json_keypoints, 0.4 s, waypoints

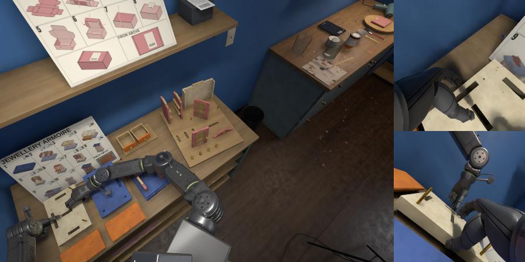R 640 12 67, 24 50 -83, 35 75 56, 56, tips 13 5 104, 19 74 105, 6 73 105, -8 34 56, -18 33 50. L 687 124 67, -4 -56 -82, -48 -71 51, 64, tips 13 -1 104, 20 -77 105, 5 -77 105, -8 -34 56, -18 -33 50. Base. Camera 73 -63 1069, 22 -48 -85, -89 -46 4
{"right": {"points": [611.3, -48.2, 167.0, 626.7, -16.4, 46.2, 653.5, 40.7, 88.5], "thumb": [12.6, 4.9, 104.3], "index": [19.5, 73.7, 105.4], "middle": [5.6, 73.1, 105.4], "ring": [-8.3, 33.6, 55.5], "little": [-18.1, 32.9, 49.9]}, "left": {"points": [692.2, 191.5, 166.5, 667.0, 94.1, 88.9, 707.0, 153.6, 46.1], "thumb": [12.7, -1.1, 104.5], "index": [19.8, -77.2, 105.3], "middle": [5.2, -77.2, 105.2], "ring": [-8.4, -33.8, 55.5], "little": [-18.1, -33.0, 50.0]}, "base": [0.0, 0.0, 0.000]}

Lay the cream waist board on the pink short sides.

{"right": {"points": [616.2, -37.3, 163.4, 631.4, -5.4, 42.5, 658.4, 51.8, 85.0], "thumb": [12.7, 5.6, 104.2], "index": [19.5, 73.9, 105.4], "middle": [5.5, 73.3, 105.4], "ring": [-8.4, 33.5, 55.5], "little": [-18.0, 32.9, 49.9]}, "left": {"points": [685.9, 180.2, 163.0, 661.0, 82.8, 85.4, 701.0, 142.4, 42.7], "thumb": [12.8, -0.9, 104.5], "index": [19.7, -77.3, 105.3], "middle": [5.2, -77.4, 105.3], "ring": [-8.7, -33.7, 56.0], "little": [-17.7, -32.9, 49.4]}}
